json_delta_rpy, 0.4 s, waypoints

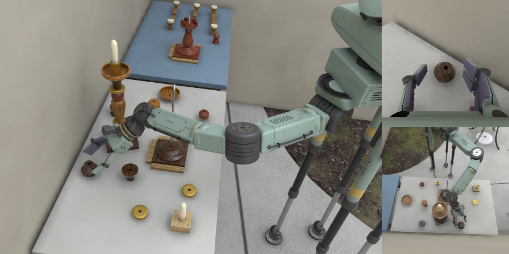R 981 -105 57, 77 13 -62, 25 -96 11, 80. Camera 893 771 978, -20 -72 -66, -98 21 7

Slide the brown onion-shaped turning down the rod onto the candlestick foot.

{"arm": {"position": {"x": 12.9, "y": 2.9, "z": -27.5}, "rotation": {"roll": 0.0, "pitch": -0.1, "yaw": -0.1}}}
